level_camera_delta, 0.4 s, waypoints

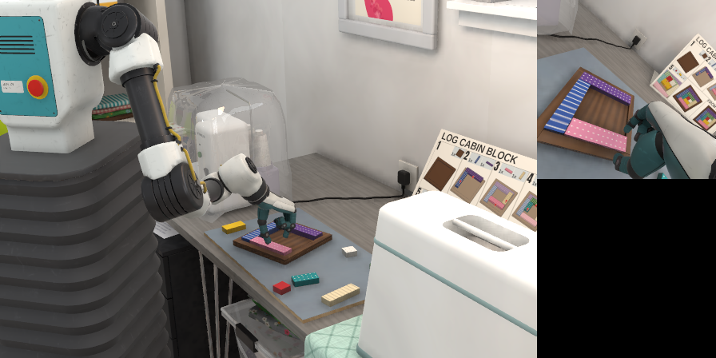R -20 770 1660, -1 100 0, 84 0 55, 22, tips 15 21 124, 16 73 125, 6 44 74, -10 40 65, -22 40 59. Base. Camera 841, -2 35 94, 100 5 0

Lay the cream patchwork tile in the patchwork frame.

R544500433499554500501t500500500i500500500m500500501r500500500l501499501
